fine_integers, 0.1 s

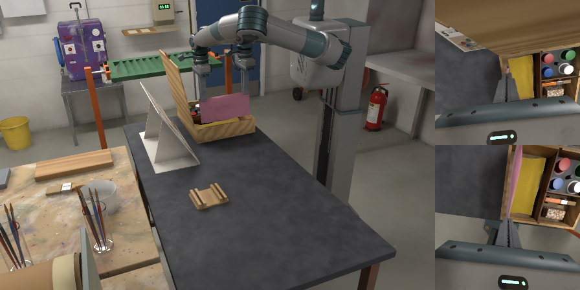R 400 30 211, 0 0 -100, 15 -99 0, 2. L 605 61 211, 0 0 -100, 15 -99 0, 2. Base. Camera 818 1589 791, -15 -87 -47, -98 19 -4
39966,3002,21138,31311,2441,-3,229,60494,6055,21079,-31301,-2382,-7,234,0,0,0

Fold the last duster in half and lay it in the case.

40424,3315,20501,31292,2441,-2,0,61034,6528,20536,-31310,-2385,-15,0,0,-5,-5
